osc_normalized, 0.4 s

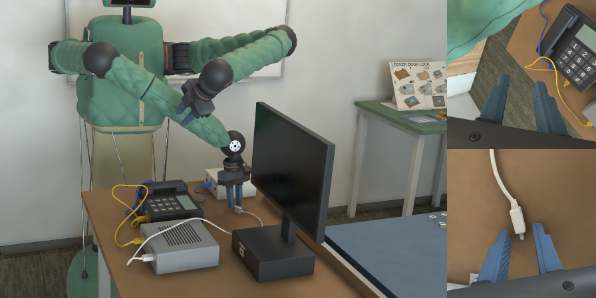R 728 303 28, 13 7 -99, 48 -88 0, 27. L 809 96 360, -59 -33 -73, 67 31 -68, 29. Base. Camera 2467 -237 828, -91 26 -32, 25 97 5

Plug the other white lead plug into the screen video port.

[0.003, 0.002, -0.042, 0.000, 0.000, 0.000, 0.51, -0.004, 0.002, 0.003, 0.000, 0.000, 0.000, 0.47, 0.000, 0.000, 0.000]
